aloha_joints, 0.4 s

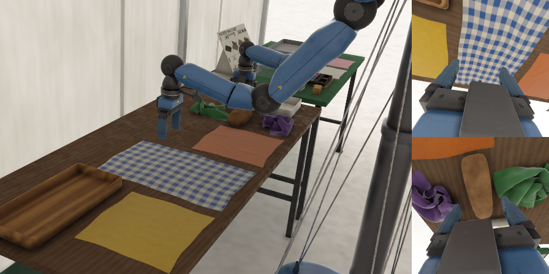R joints 25 30 63 0 -93 -115, 561 -443 917, 0 0 -100, 100 0 0, 94. L joints 3 29 77 0 -106 -3, 605 241 985, 0 0 -100, 0 -100 0, 94. Torso joints 790. Base. Camera -43 1637 1632, 32 -86 -40, -92 -38 7
[0.048, 0.513, 1.337, 0.000, -1.850, -0.048, 1.00, 0.440, 0.526, 1.103, -0.001, -1.632, -2.013, 1.00, 0.790, 0.000, 0.000, 0.000]

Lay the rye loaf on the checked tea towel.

[0.048, 0.513, 1.337, 0.000, -1.850, -0.048, 1.00, 0.441, 0.541, 0.923, -0.001, -1.468, -2.005, 1.00, 0.790, 0.000, 0.000, 0.000]
